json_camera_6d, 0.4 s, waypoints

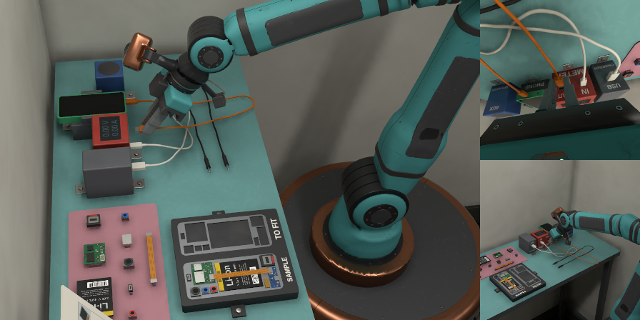R -185 -72 1371, -58 64 50, 17 70 -69, 15. Camera 1806, 5 -71 -70
{"arm": {"position": [-0.185, -0.072, 1.371], "rotation": [0.795, 0.315, 0.518, 0.173, 0.701, -0.692], "gripper": 0.015}}

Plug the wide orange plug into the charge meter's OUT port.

{"arm": {"position": [-0.199, -0.072, 1.371], "rotation": [0.797, 0.319, 0.513, 0.165, 0.702, -0.693], "gripper": 0.000}}
